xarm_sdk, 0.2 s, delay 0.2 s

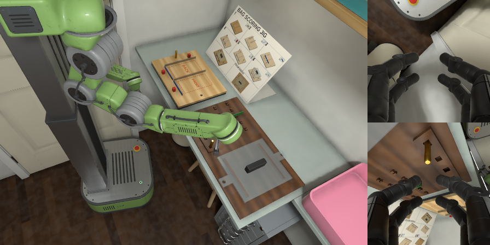R 464 -267 995, 16 50 -85, -95 31 0, 21, tips 18 -19 147, 18 18 146, -18 18 146, -18 -18 146. L 169 240 601, -2 14 -99, -84 53 9, 29, tips 18 23 147, 18 -22 147, -18 -22 147, -18 23 147. Base. Camera 166 -769 1817, 18 55 -81, 98 -20 8
right.set_servo_cartesian([464.2, -267.2, 995.2, 180.0, 31.6, -107.9])
right.set_gripper_position(142)
right.move_thumb(18.1, -18.6, 146.7)
right.move_index(18.4, 18.4, 146.3)
right.move_middle(-18.4, 18.1, 146.2)
right.move_ring(-18.4, -18.1, 146.4)
left.set_servo_cartesian([168.8, 240.5, 600.8, 174.9, 6.0, -123.0])
left.set_gripper_position(198)
left.move_thumb(18.4, 23.0, 146.6)
left.move_index(18.4, -22.4, 146.6)
left.move_middle(-18.4, -22.4, 146.6)
left.move_ring(-18.4, 22.9, 146.6)
base.move(0.0, 0.0, 0.0)

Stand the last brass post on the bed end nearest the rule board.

right.set_servo_cartesian([463.0, -272.3, 979.0, 180.0, 31.2, -107.8])
right.move_thumb(18.1, -19.2, 146.4)
right.move_index(18.4, 19.1, 146.5)
right.move_middle(-18.4, 18.4, 146.3)
right.move_ring(-18.4, -18.4, 146.4)
left.set_servo_cartesian([168.8, 240.6, 600.7, 174.9, 5.9, -123.0])
left.move_thumb(18.4, 22.6, 146.3)
left.move_index(18.4, -22.7, 146.4)
left.move_middle(-18.4, -22.7, 146.4)
left.move_ring(-18.4, 22.5, 146.2)
